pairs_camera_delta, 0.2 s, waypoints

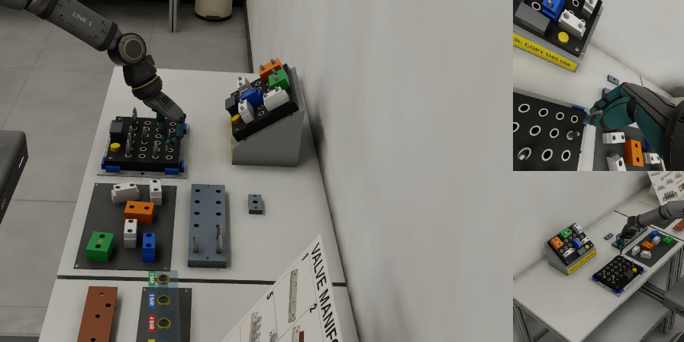R -191 -73 1524, -16 74 65, 90 38 -20, 2, tips 12 31 105, 18 48 106, 3 45 105. Base. Camera 880, 8 -83 -55

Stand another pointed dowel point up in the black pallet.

position x=-3 y=-42 z=+64 rotation rx=+2.4 ry=-0.9 rz=+1.1 grip=-2 thumb thumb_x=+2 thumb_y=+7 thumb_z=-2 index index_x=-1 index_y=-5 index_z=-1 middle middle_x=+0 middle_y=+0 middle_z=+0 | base forward=+0 left=+0 turn_left=+0.0
